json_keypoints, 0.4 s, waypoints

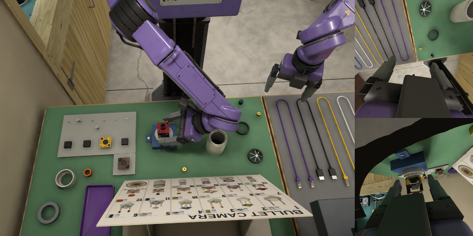R 492 -101 61, -15 -77 -62, 98 -19 0, 72. L 441 253 174, 0 0 -100, -39 -92 0, 94. Base. Camera 833 -86 796, -46 3 -89, 6 100 0
{"right": {"points": [509.7, -8.9, 136.4, 447.1, -92.3, 61.4, 537.3, -109.5, 61.5]}, "left": {"points": [440.2, 252.3, 294.1, 418.5, 200.0, 173.9, 462.5, 305.2, 174.3]}, "base": [0.0, 0.0, 0.000]}

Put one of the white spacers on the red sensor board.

{"right": {"points": [507.6, -55.6, 220.1, 443.3, -94.6, 115.9, 526.7, -133.0, 119.3]}, "left": {"points": [440.5, 251.8, 294.5, 418.9, 199.5, 174.3, 462.8, 304.7, 174.7]}, "base": [-0.1, 0.0, 0.000]}
